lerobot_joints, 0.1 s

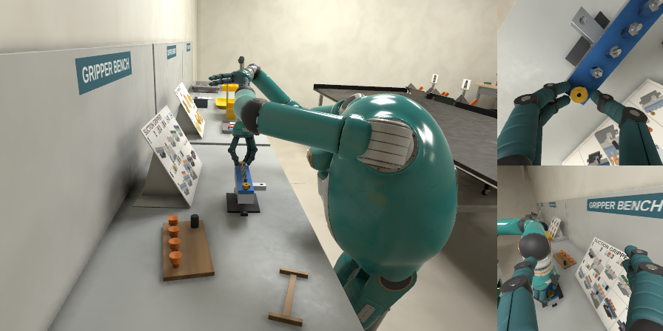R joints 53 59 9 79 -54 85 -140, 523 -285 379, 24 96 -13, 97 -24 3, 126, tips 0 -75 146, 12 74 147, -12 74 147. L joints 108 7 -72 63 -88 100 129, 429 -129 125, -3 15 -99, 63 77 10, 29, tips 0 23 146, 12 -23 147, -12 -22 147. Torso joints 469. Base. Camera 222 1000 536, 15 -93 -35, -98 -18 5
{"right_j1.pos": 53.5, "right_j2.pos": 58.7, "right_j3.pos": 9.5, "right_j4.pos": 78.9, "right_j5.pos": -53.7, "right_j6.pos": 85.1, "right_j7.pos": -139.7, "right_grip.pos": 100, "right_thumb_x.pos": 0.0, "right_thumb_y.pos": -74.9, "right_thumb_z.pos": 145.6, "right_index_x.pos": 11.5, "right_index_y.pos": 73.6, "right_index_z.pos": 146.7, "right_middle_x.pos": -11.5, "right_middle_y.pos": 73.6, "right_middle_z.pos": 146.7, "left_j1.pos": 108.0, "left_j2.pos": 6.5, "left_j3.pos": -72.1, "left_j4.pos": 62.5, "left_j5.pos": -88.5, "left_j6.pos": 100.1, "left_j7.pos": 129.2, "left_grip.pos": 23, "left_thumb_x.pos": 0.0, "left_thumb_y.pos": 23.3, "left_thumb_z.pos": 145.7, "left_index_x.pos": 11.5, "left_index_y.pos": -22.9, "left_index_z.pos": 147.0, "left_middle_x.pos": -11.5, "left_middle_y.pos": -22.2, "left_middle_z.pos": 146.9, "t1.pos": 468.8, "forward.pos": 0.0, "left.pos": 0.0, "turn_left.pos": 0.0}

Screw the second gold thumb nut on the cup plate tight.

{"right_j1.pos": 53.5, "right_j2.pos": 58.7, "right_j3.pos": 9.4, "right_j4.pos": 78.8, "right_j5.pos": -53.8, "right_j6.pos": 85.1, "right_j7.pos": -139.8, "right_grip.pos": 100, "right_thumb_x.pos": 0.0, "right_thumb_y.pos": -74.9, "right_thumb_z.pos": 145.6, "right_index_x.pos": 11.5, "right_index_y.pos": 73.6, "right_index_z.pos": 146.8, "right_middle_x.pos": -11.5, "right_middle_y.pos": 73.6, "right_middle_z.pos": 146.8, "left_j1.pos": 108.2, "left_j2.pos": 6.4, "left_j3.pos": -72.5, "left_j4.pos": 62.3, "left_j5.pos": -88.0, "left_j6.pos": 99.9, "left_j7.pos": 155.1, "left_grip.pos": 23, "left_thumb_x.pos": 0.0, "left_thumb_y.pos": 23.5, "left_thumb_z.pos": 145.7, "left_index_x.pos": 11.5, "left_index_y.pos": -22.3, "left_index_z.pos": 146.5, "left_middle_x.pos": -11.5, "left_middle_y.pos": -21.7, "left_middle_z.pos": 146.5, "t1.pos": 468.8, "forward.pos": -0.1, "left.pos": 0.0, "turn_left.pos": 0.0}
